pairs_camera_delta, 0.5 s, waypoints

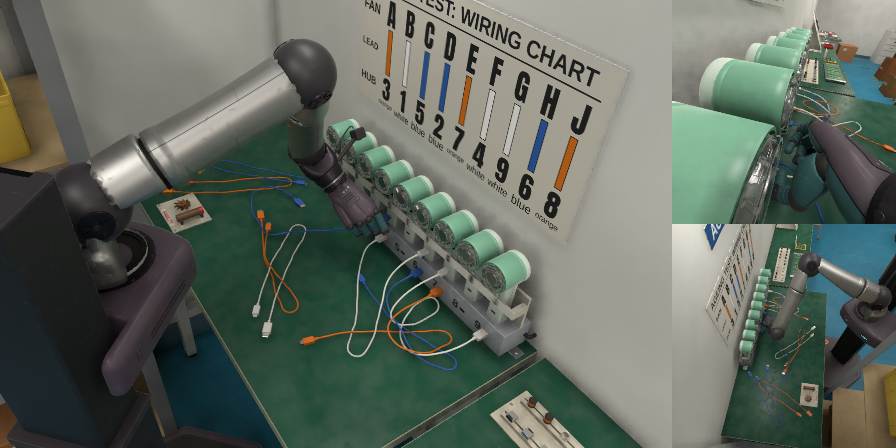R 93 3 1262, 43 50 75, 47 58 -66, 13, tips 17 27 106, 17 67 108, 6 43 74, -10 40 66, -21 39 60. Base. Camera 901, 1 -75 -66

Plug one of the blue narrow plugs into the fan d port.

position x=+0 y=+0 z=+0 rotation rx=+0.0 ry=+0.0 rz=+0.0 grip=-9 thumb thumb_x=+0 thumb_y=+5 thumb_z=+0 index index_x=+1 index_y=-9 index_z=+0 middle middle_x=+0 middle_y=+0 middle_z=+0 ring ring_x=+0 ring_y=+0 ring_z=+0 little little_x=+0 little_y=+0 little_z=+0 | base forward=+0 left=+0 turn_left=+0.0
